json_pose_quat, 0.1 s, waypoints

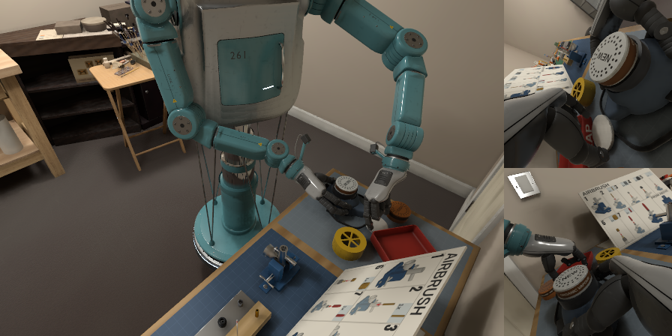R 453 148 33, 33 85 -41, 93 -36 0, 84, tips 16 -2 125, 22 95 126, 5 100 126. L 561 190 34, 32 12 -94, -33 94 1, 40, tips 15 -9 124, 15 -84 126, 6 -43 73. Base. Camera 900 -332 656, -69 30 -66, 38 92 2
{"right": {"position": [0.453, 0.148, 0.033], "rotation": [0.305, -0.693, -0.476, -0.447], "gripper": 0.084, "thumb": [0.016, -0.002, 0.125], "index": [0.022, 0.095, 0.126], "middle": [0.005, 0.100, 0.126]}, "left": {"position": [0.561, 0.190, 0.034], "rotation": [0.169, -0.163, 0.971, 0.032], "gripper": 0.040, "thumb": [0.015, -0.009, 0.124], "index": [0.015, -0.084, 0.126], "middle": [0.006, -0.043, 0.073]}, "base": [0.000, 0.000, 0.000]}

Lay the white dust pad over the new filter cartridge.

{"right": {"position": [0.452, 0.148, 0.033], "rotation": [0.303, -0.697, -0.475, -0.443], "gripper": 0.070, "thumb": [0.015, 0.030, 0.125], "index": [0.020, 0.075, 0.127], "middle": [0.006, 0.085, 0.126]}, "left": {"position": [0.562, 0.190, 0.018], "rotation": [0.168, -0.168, 0.971, 0.030], "gripper": 0.046, "thumb": [0.015, -0.005, 0.124], "index": [0.015, -0.088, 0.125], "middle": [0.006, -0.044, 0.074]}, "base": [0.000, 0.001, -0.001]}
